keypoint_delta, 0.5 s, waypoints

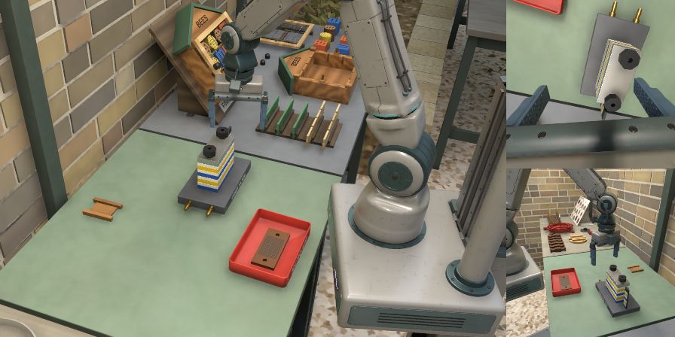R -6 721 1157, 0 100 0, -100 0 0, 110. Base. Camera 944, 3 60 80, 100 -5 0

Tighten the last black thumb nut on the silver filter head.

R513493476477499573523500428 B500500500
